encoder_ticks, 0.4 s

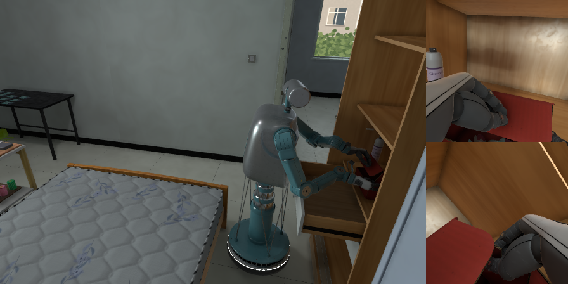R joints 28 2 -38 87 -64 -64 159, 630 -119 247, 96 24 -14, 24 -97 2, 0, tips 16 38 124, 22 52 125, 5 52 125. L joints 56 11 -62 108 -8 -86 116, 571 -28 319, 53 -55 -65, -79 -59 -15, 0, tips 15 -43 125, 21 -54 125, 4 -49 125. Torso joints 283. Base. Camera -20 -1565 1118, -19 88 -44, 98 22 1
2365,2070,1617,3040,1319,1320,3852,0,16,38,124,22,52,125,5,52,125,2686,2176,1342,3282,1961,1064,3365,0,15,-43,125,21,-54,125,4,-49,125,283,0,0,2048

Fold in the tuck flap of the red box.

2364,2072,1619,3049,1324,1319,3843,4,16,35,124,23,54,125,5,55,125,2686,2176,1343,3284,1961,1063,3363,0,15,-48,123,21,-51,124,4,-48,125,283,0,0,2048
